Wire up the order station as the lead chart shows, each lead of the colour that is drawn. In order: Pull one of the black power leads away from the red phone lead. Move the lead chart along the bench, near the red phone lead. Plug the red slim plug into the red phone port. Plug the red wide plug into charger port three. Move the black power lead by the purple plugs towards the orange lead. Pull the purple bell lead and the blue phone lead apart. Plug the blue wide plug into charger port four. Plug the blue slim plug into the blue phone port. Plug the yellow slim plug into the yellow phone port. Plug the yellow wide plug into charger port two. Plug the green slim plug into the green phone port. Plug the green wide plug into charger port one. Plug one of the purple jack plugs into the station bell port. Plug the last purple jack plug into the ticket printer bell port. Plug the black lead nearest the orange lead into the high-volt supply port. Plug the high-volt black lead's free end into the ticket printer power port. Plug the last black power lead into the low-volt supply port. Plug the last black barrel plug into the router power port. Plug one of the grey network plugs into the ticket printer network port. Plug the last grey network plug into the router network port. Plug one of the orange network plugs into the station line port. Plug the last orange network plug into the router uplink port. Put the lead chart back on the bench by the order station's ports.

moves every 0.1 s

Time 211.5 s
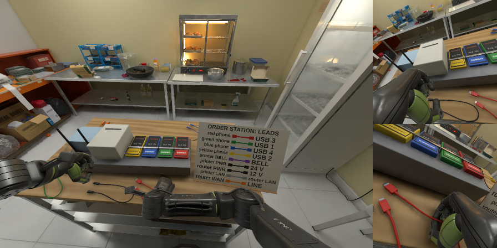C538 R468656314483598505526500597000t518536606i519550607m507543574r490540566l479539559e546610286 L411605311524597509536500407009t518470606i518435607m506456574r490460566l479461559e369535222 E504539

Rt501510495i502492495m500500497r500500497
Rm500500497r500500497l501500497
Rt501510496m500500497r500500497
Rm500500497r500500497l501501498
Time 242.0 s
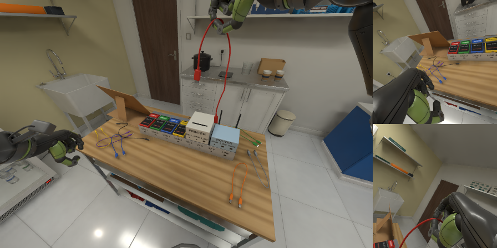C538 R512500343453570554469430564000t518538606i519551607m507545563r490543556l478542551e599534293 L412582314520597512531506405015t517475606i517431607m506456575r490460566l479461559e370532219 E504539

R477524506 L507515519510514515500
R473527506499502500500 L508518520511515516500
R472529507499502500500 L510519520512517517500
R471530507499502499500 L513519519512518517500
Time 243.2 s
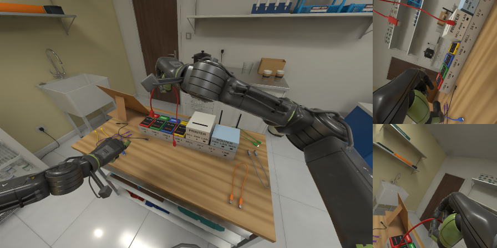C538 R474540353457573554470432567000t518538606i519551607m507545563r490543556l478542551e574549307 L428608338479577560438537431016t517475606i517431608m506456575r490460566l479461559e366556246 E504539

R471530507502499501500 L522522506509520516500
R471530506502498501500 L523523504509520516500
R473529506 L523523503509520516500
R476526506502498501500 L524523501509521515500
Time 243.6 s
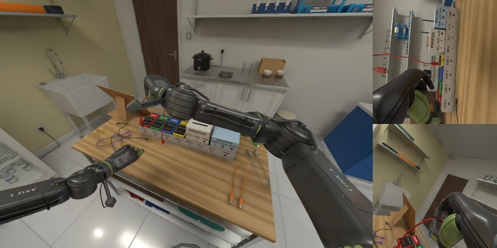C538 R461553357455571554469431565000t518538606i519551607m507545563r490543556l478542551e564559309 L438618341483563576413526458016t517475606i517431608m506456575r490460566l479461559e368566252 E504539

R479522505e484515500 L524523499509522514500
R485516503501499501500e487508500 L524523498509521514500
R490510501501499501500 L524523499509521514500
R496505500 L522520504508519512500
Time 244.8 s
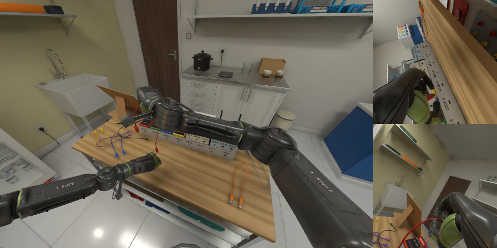C538 R453562359453570554468429563000t518538606i519551607m507545563r490543556l478542551e558564309 L454633348505544590400500505016t517475606i517431608m506456575r490460566l479461559e374579263 E504539

hold
hold
hold
hold
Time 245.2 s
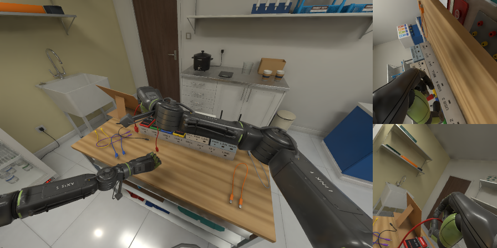C538 R453562359453570554468429563000t518538606i519551607m507545563r490543556l478542551e558564309 L454633348505544590400500505016t517475606i517431608m506456575r490460566l479461559e374579263 E504539

hold
hold
hold
hold
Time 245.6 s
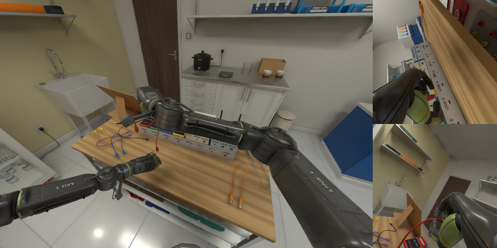C538 R453562359453570554468429563000t518538606i519551607m507545563r490543556l478542551e558564309 L454633348505544590400500505016t517475606i517431608m506456575r490460566l479461559e374579263 E504539

hold
hold
hold
hold
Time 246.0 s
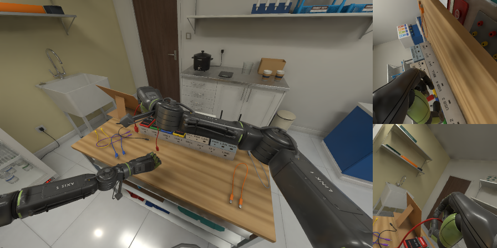C538 R453562359453570554468429563000t518538606i519551607m507545563r490543556l478542551e558564309 L454633348505544590400500505016t517475606i517431608m506456575r490460566l479461559e374579263 E504539

hold
L500497500500504498500t500499500i500501500
L499495501500508497500t501496499i501504499m500500498r500500498l500500499
L497493501501511497500t500498500i500502500m500500499r500500499l500501500
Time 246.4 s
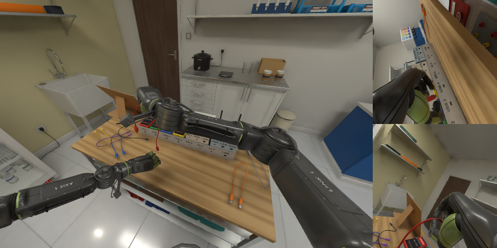C538 R453562359453570554468429563000t518538606i519551607m507545563r490543556l478542551e558564309 L453632348511544589401502511014t517474606i517432607m506456574r490460566l479461559e374580261 E504539

L496491503502513496500t501495499i501504499m500500498r500500498l500500498
L497492505501515496500t500501501i500499501m500500501r500500501l500500501
L500492507501517497500
L504492508502517498500
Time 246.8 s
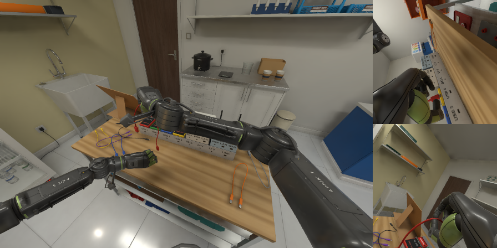C538 R453562359453570554468429563000t518538606i519551607m507545563r490543556l478542551e558564309 L453629351533541585406507533012t517472606i518434608m506456574r490460565l479461559e376587258 E504539

L508495509502516499500
L510496509501514499500
L510497509501511500500
L509497509501507500500
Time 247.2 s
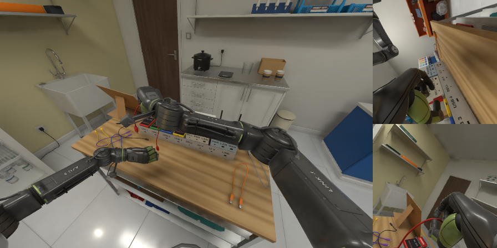C538 R453562359453570554468429563000t518538606i519551607m507545563r490543556l478542551e558564309 L457628354551538577415507552013t517473606i518433608m506456574r490460566l479461560e381591265 E504539

L509497510500504500500
L509498510
L508498508
L505498504
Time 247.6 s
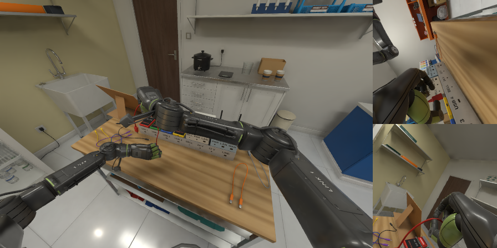C538 R453562359453570554468429563000t518538606i519551607m507545563r490543556l478542551e558564309 L460627359554538575417507555013t517473606i518433608m506456574r490460566l479461560e385592271 E504539

L502498501
hold
hold
L501499501
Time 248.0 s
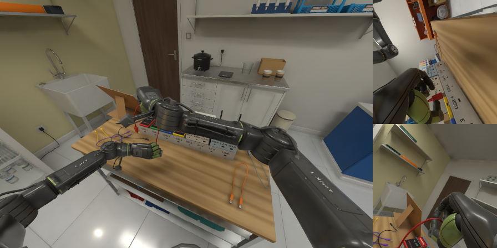C538 R453562359453570554468429563000t518538606i519551607m507545563r490543556l478542551e558564309 L461627359553538576417507555013t517473606i518433608m506456574r490460566l479461560e385592271 E504539

L502499504
L503499505
L503498504
L502498502
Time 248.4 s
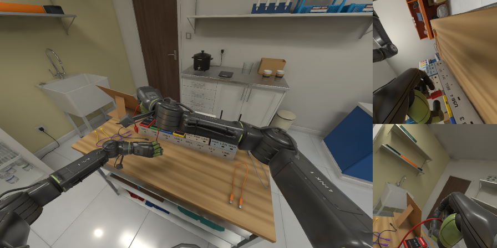C538 R453562359453570554468429563000t518538606i519551607m507545563r490543556l478542551e558564309 L461627362553538576417507555013t517473606i518433608m506456574r490460566l479461560e386593273 E504539

L501499500500499500500
hold
hold
L501498498t500495500i500505500
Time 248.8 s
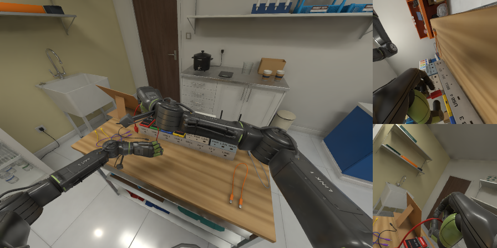C538 R453562359453570554468429563000t518538606i519551607m507545563r490543556l478542551e558564309 L461627362553538576416508554013t517473606i518433608m506456574r490460566l479461560e387593273 E504539

hold
Li500505500
Li501505500
Li501505500
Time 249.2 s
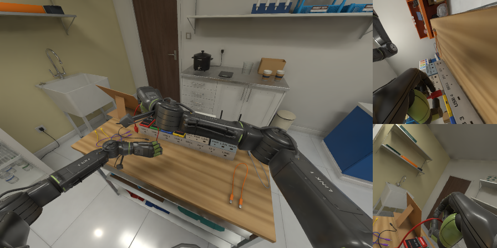C538 R453562359453570554468429563000t518538606i519551607m507545563r490543556l478542551e558564309 L461627362553538576416508554005t517468607i518440608m506456574r490460566l479461560e386593273 E504539

Lt501498500i501505500
Lt500497500i500506500
Lt500500499i500502499e503505499
Lt500497498i500503497m500500498r500500498l500500498e507513497
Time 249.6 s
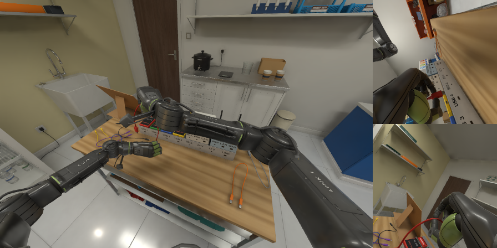C538 R453562359453570554468429563000t518538606i519551607m507545563r490543556l478542551e558564309 L461627362553538576416508554004t517469607i518443608m506456574r490460566l479461560e387594272 E504539

L502498499t501494496i501505495m500500497r500500497l501500497e511519495
L502499499501500500500t501493497m500500497e515523494
Lt501493497i501507497m500500497r500500497l501499497e517523494
L501499499m500500497r500500497e519524494
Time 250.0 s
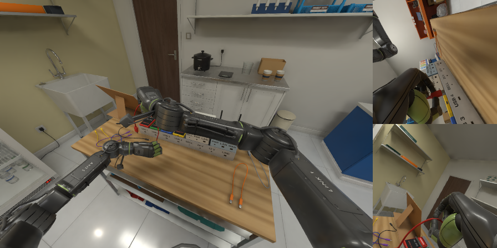C538 R453562359453570554468429563000t518538606i519551607m507545563r490543556l478542551e558564309 L461627362553537576416507554001t518466606i519443607m507456570r490460562l479460556e392603269 E504539

L501498499m500500497l500500498e522524495
Lm500500497r500500497l500500498e524523496
Le526521498
Lm500500497r500499497l500499498e529521499
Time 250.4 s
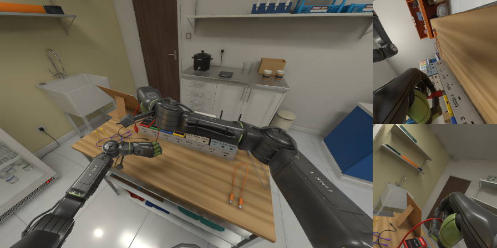C538 R453562359453570554468429563000t518538606i519551607m507545563r490543556l478542551e558564309 L461627362553537576416507554001t518466606i519443607m507456567r490460559l479460554e402613267 E504539

Le532519501
Lm500500497l500499498e533517502
Lm500499498r499499499e534515504
Le536512506
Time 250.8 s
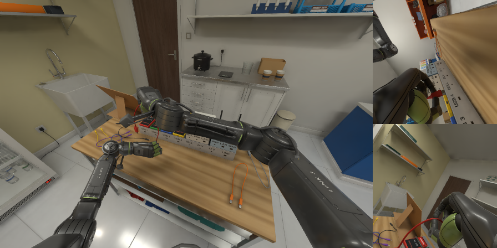C538 R453562359453570554468429563000t518538606i519551607m507545563r490543556l478542551e557564309 L461627362553537576416508554002t518466606i519443607m507456563r490459557l478459552e416621267 E504539

Le530507506
Lr500499499l500499499
hold
hold
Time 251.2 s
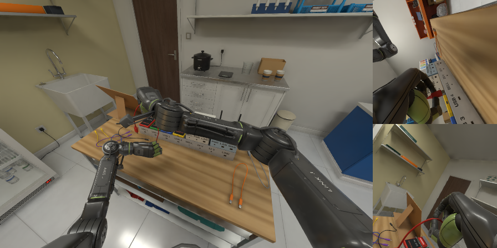C538 R452562359453570554468429563000t518538606i519551607m507545563r490543556l478542551e557564309 L461627362553538576416507554002t518466606i519443607m507455563r490458556l478458551e424623268 E504539

R502507500t501512494i502489493l500500501 Lt501492496i502508496
R505516503501500502500t502518489i504484488m500500501r500500501 Lt501485492i503514492m500500501r500500501l501501501
R508524505501501503500t502520487i504482486 Lt502480488i504519488
R510530506501501503500t502520487 Lm500500499r500499500
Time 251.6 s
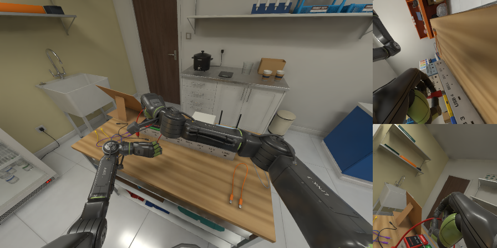C538 R454570361451568555470428563000t519539605i519550606m507545563r490543557l478542551e559571307 L461627362553538576416507554001t516465606i519444607m507455564r490458557l479459551e424623268 E504539

R510534506501501503500m500500499r500500499e508528492 Lt503479487i504519487m500500499l500499500
R510537507501501503500e508527491
R510539508501501503500l501500499 Lt504480488
R510540508
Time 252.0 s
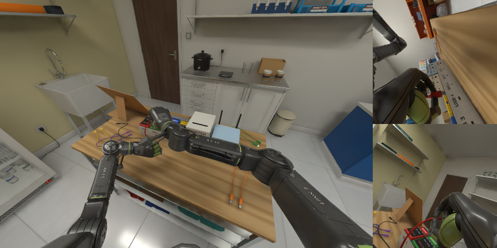C538 R458587364449565556474426562000t519539605i520550606m507545563r490543556l478542551e562583303 L461627362553538576416507554000t516465605i519444607m507455563r490457556l478458551e424623268 E504539

R511540508
R511540508e503522488
R510540508500500499500e502519489
R510539508e500519489
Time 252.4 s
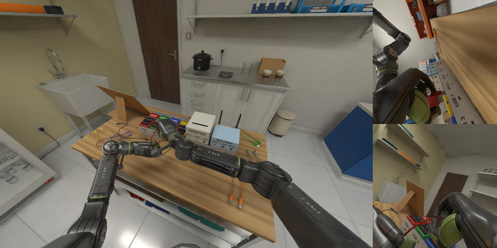C538 R462605368450566556473426562000t519539605i520550606m507545562r490543556l478542551e564593298 L461627362553538576416507554000t516465605i519444607m507455563r490457556l478458551e424623268 E504539

R510539507500500498500e499517489
R510536507499500497500
R509532506499499497500 L500497499500495499500
R507527505499499498500 L500495499501488498500
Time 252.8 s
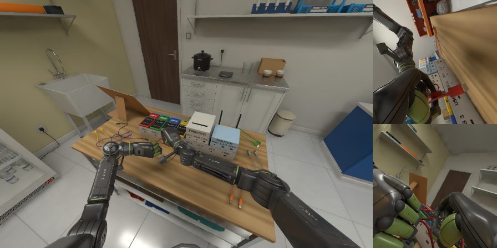C538 R466621372452568555469428563000t519539605i520550606m507545562r490543556l478542551e563600294 L461627362549537579414508550000t516465605i519444607m507455563r490457556l478458551e424623267 E504539

R506520503499500498500 L500492499502482497500
R504513502 L499490498501477497500e508513471
R503505501500500499500 L499489499498474498500e500509472
L499487499494474500500e499505480
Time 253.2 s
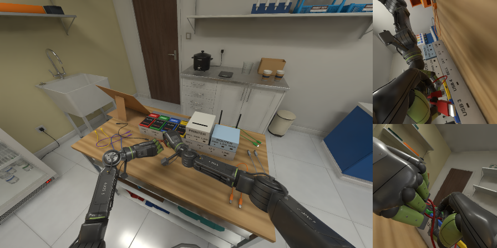C538 R467626373453570554468429563000t519539605i520550606m507545562r490543556l478542551e562602292 L459623363520538590402511517000t516465606i519444607m507455563r490457556l478458551e427628256 E504539

R501499499 L499485500489477503500
L499485502483481505500e500497515
L498485504478487506500e490488533
L496486504474492506500e489481546
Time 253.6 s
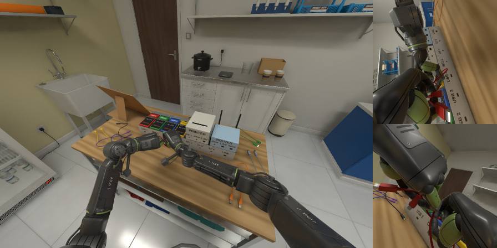C538 R467626373454570554468430563000t519539605i520550606m507545562r490543556l478542551e562602292 L457618364495562578401504490000t516465606i519444607m507455563r490457556l478458551e425626261 E504539

L494486504473498506500
L493485504472503504500
L491482504474509502500
L490480504477515499500
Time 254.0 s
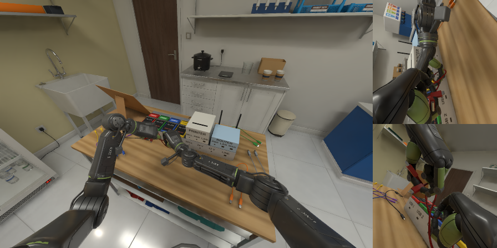C538 R467626373454570554468430563000t519539605i520550606m507545562r490543556l478542551e562602292 L453613364496587549400496499000t516465606i519444607m507455563r490457556l478458551e421614282 E504539

L489479504480519496500e485456540
L489478504483521495500e479451534
L488480504485520494500e483451529
L489482504487518494500e491454526
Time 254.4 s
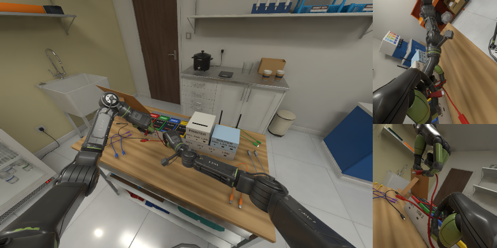C538 R467627373454570554468430563000t519539605i520550606m507545562r490543556l478542551e562602292 L449605366515596524405507529000t516465606i519444607m507455563r490457556l478458551e414594297 E504539

L493486503490513495500e496462520
L496490501493509497500e499472513
L499495499
L500498499
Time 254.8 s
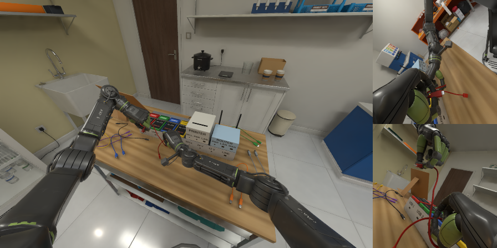C538 R467626372454570554468430563000t519539605i520550606m507545562r490543556l478542551e562602292 L447602366520597513409514539000t516465606i519444607m507455563r490457556l478458551e413582303 E504539

hold
hold
hold
hold
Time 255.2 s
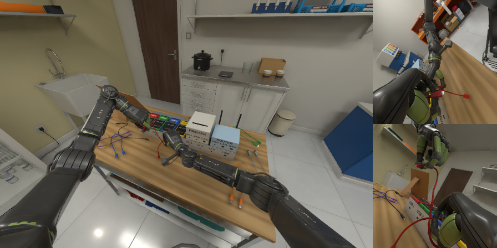C538 R467626372454570554468430563000t519539605i520550606m507545562r490543556l478542551e563602292 L447602366520597514409514539000t516465606i519444607m507455563r490457556l478458551e413582303 E504539

R501498500
R500497500 L501498498
hold
hold
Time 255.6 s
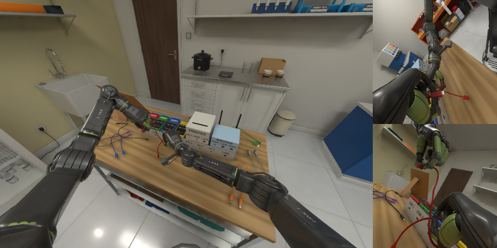C538 R467626373454570554468430563000t519539605i520550606m507545562r490543556l478542551e562602292 L447602366520597514409514539000t516465606i519444607m507455563r490457556l478458551e413582303 E504539

R501499499
hold
hold
hold
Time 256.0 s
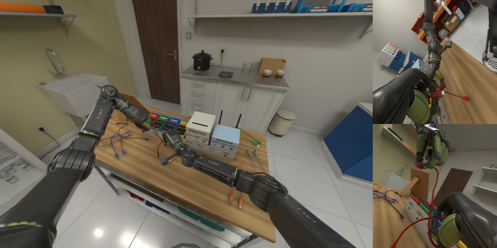C538 R467626373454570554468430563000t519539605i520550606m507545562r490543556l478542551e562602292 L447602366520597514409514539000t516465606i519444607m507455563r490457556l478458551e413582303 E504539

hold
hold
hold
hold
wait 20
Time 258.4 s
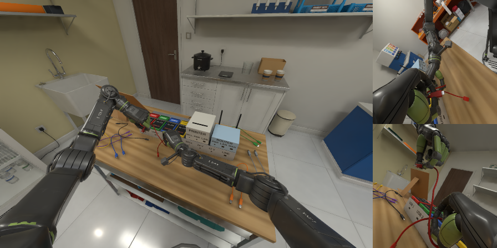C538 R467626373454570554468430563000t519539605i520550606m507545562r490543556l478542551e562602292 L447602366520597514409514539000t516465606i519444607m507455563r490457556l478458551e413582303 E504539

hold
hold
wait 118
L502497501504498498500e494500497
L503496503508495496500
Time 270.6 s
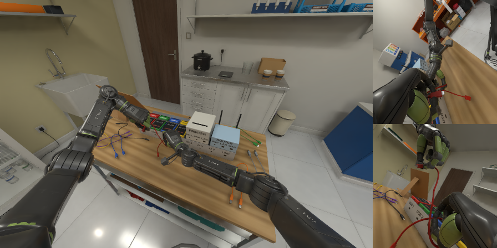C538 R467626373454570554468430563000t519539605i520550606m507545562r490543556l478542551e562602292 L447601367522596518408514537000t516465606i519444607m507455563r490457556l478458551e412582302 E504539

L504495504511493494500
L506494506514491492500
L506493509515488490500
L506492510514486488500
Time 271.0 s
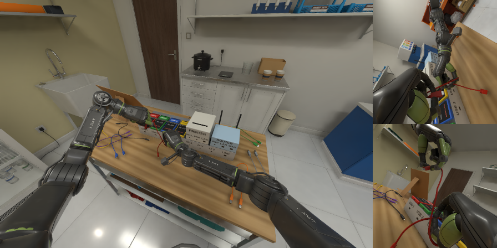C538 R467626373454570554468430563000t519539605i520550606m507545562r490543556l478542551e562602292 L450599372529587540405519526000t516465606i519444607m507455563r490457556l478458551e407590296 E504539

L504491510513486486500
L503492510511485485500
L503493511509485484500
L503492511508485483500
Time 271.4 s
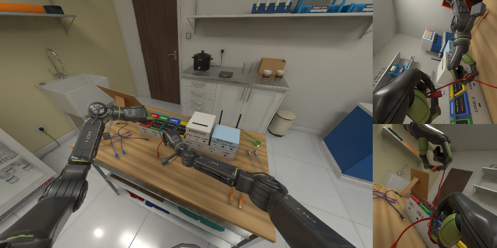C538 R467626373454570554468430563000t519539605i520550606m507545562r490543556l478542551e562602292 L451595378536572560408538509000t516465606i519444607m507455563r490457556l478458551e407600288 E504539

L502492511506485483500
L501493511505485482500
L500494511504485482500
L500495510503485482500
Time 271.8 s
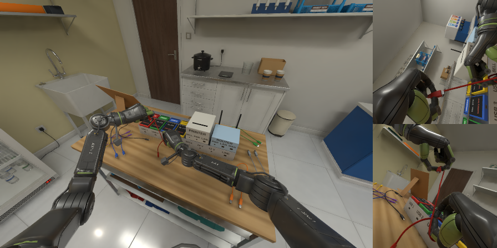C538 R467626373454570554468430563000t519540605i520551606m507545562r490543556l478542551e562602292 L451593384538558572422561492000t516465606i519444607m507455563r490457556l478458551e412609282 E504539

L500495509502486484500
L500496508501488486500
L500496506501491490500
L500497503501494493500
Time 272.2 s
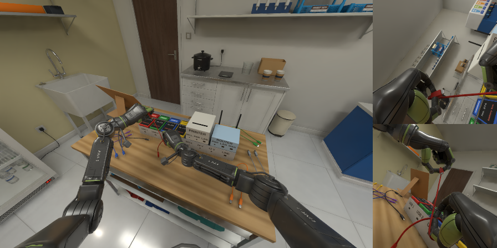C538 R467626373454570554468430563000t519540605i520551606m507545562r490543556l478542551e562602292 L450592387536550579437575482000t517465606i519444607m507455563r490457556l478458551e418615279 E504539

L500497501
L500498500500499499500
hold
hold
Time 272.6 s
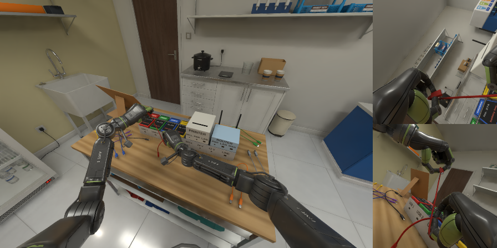C538 R467626373454570554468430563000t519540605i520551606m507545562r490543556l478542551e562602292 L450591388536549580439577480000t517465606i519444607m507455563r490457556l478458551e419616278 E504539

hold
hold
hold
hold
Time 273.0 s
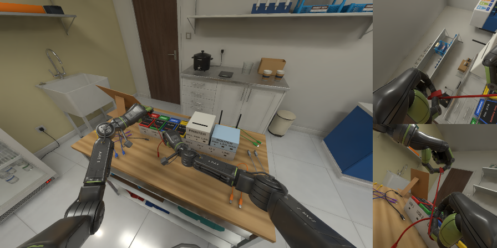C538 R467626373454570554468430563000t519540605i520551606m507545562r490543556l478542551e562602292 L450591388536549580439577480000t517465606i519444607m507455563r490457556l478458551e419616278 E504539

hold
hold
hold
hold
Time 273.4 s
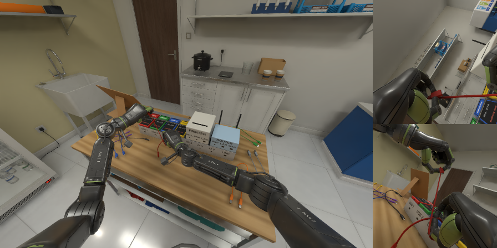C538 R467626373454570554468430563000t519540605i520551606m507545562r490543556l478542551e562602292 L450591388536549580439577480000t517465606i519444607m507455563r490457556l478458551e419616278 E504539

hold
hold
hold
hold
hold
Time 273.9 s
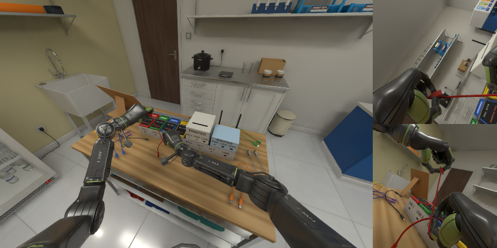C538 R467626373454570554468430563000t519540605i520551606m507545562r490543556l478542551e562602292 L450591388536549580439576481000t517465606i519444607m507455563r490457556l478458551e419616278 E504539

hold
hold
hold
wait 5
Li504520487r500500499
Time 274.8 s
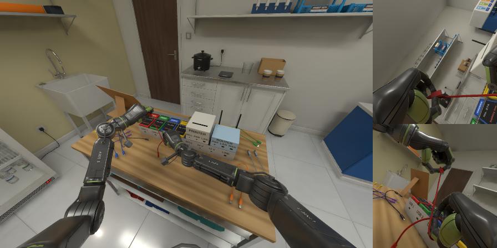C538 R467626373454570554468430563000t519540605i520551606m507545562r490543556l478542551e562602292 L450591388536549580439576481000t517465606i519444607m507455563r490457556l478458551e419616278 E504539

hold
hold
hold
hold
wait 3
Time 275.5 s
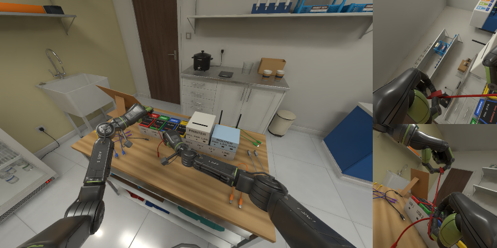C538 R467626373454570554468430563000t519540605i520551606m507545562r490543556l478542551e562602292 L450591388536549580439576481000t517465606i519444608m507455563r490457556l478458551e419616278 E504539

hold
hold
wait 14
Lt502480487i504520485
hold
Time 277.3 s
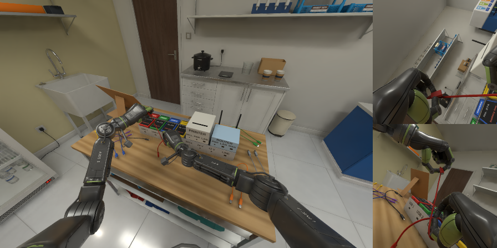C538 R467626373454570554468430563000t519540605i520551606m507545562r490543556l478542551e562602292 L450591388536549580439576481000t517465606i519444608m507455563r490457556l478458551e419616278 E504539

hold
hold
hold
hold
